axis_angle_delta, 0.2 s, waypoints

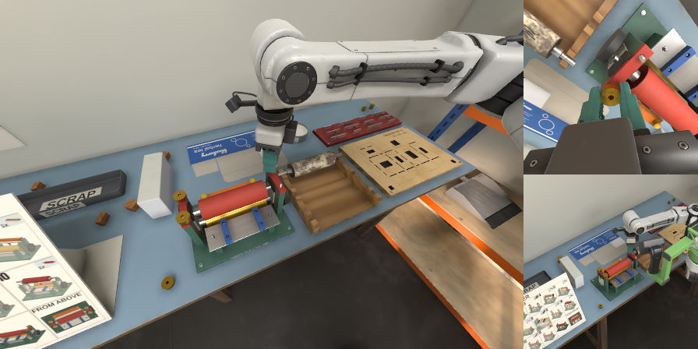R 770 15 172, 0 0 -100, -77 64 0, 24. Base. Head -25 50. Camera 512 162 478, 58 -27 -76, -43 -91 0

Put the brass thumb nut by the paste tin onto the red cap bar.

position: 0.0 0.0 -0.5; gripper: 0.0
base: 0.0 0.0 0.0
